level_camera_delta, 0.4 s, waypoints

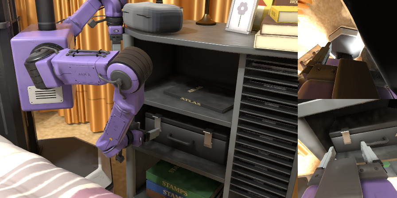R -5 532 1021, 56 17 81, 82 -1 -57, 80. L -127 282 1155, 0 100 0, 17 0 -98, 94. Camera 964, 0 37 93, 100 -1 0

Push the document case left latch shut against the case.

R456500439501500500514 L500500500
